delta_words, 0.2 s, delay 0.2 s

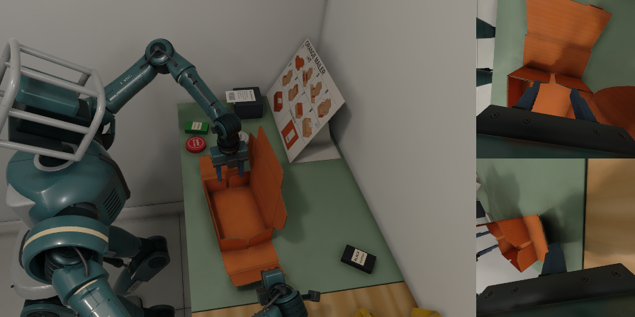R 81 959 483, -17 74 65, 21 67 -71, 0. L -20 912 830, 2 100 1, 96 -2 27, 59. Base. Camera 991, 0 71 70, 100 -1 0

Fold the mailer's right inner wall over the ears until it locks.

R left 13 up 56 away 52 tipaway 0 open 36 L left 1 down 13 away 1 tipleft 1 open 1 B500500500
